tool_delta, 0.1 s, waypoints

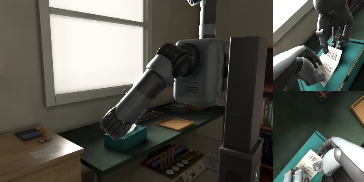R -37 391 1213, -38 69 -62, 36 73 59, 19, tips 17 31 123, 25 66 124, 6 66 124, -13 40 64. L -76 406 1150, -1 100 1, 57 2 -82, 25, tips 17 -27 124, 25 -68 124, 6 -68 124, -13 -40 67. Base. Camera 1296, 0 16 99, 100 0 0

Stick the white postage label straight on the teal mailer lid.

R502503497500500500498t500501500i500498500m500496500r500500502 L498501512498499501504t500501499i501493501m500500499r500500501
